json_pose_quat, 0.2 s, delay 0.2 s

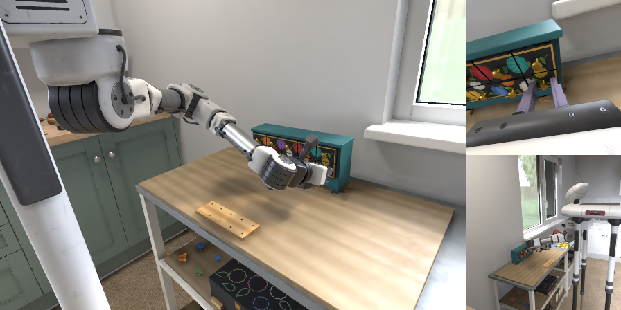R 744 -160 92, 94 1 -33, 1 -100 0, 28. Base. Camera 98 -490 427, 63 69 -36, 71 -70 -8
{"arm": {"position": [0.744, -0.160, 0.092], "rotation": [0.001, -0.816, -0.004, -0.577], "gripper": 0.028}, "base": [0.000, 0.000, 0.000]}

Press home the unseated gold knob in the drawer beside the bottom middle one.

{"arm": {"position": [0.731, -0.158, 0.092]}}
